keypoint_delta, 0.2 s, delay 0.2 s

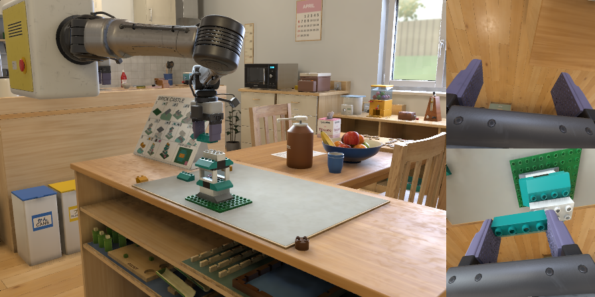R -50 215 1264, 0 100 0, 67 0 -74, 62. L -548 80 1933, 0 100 0, 62 0 -78, 94. Base. Camera 413, 0 20 98, 100 1 0

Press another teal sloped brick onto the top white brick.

R510506446509499492492499509 L500500500500500500500500500
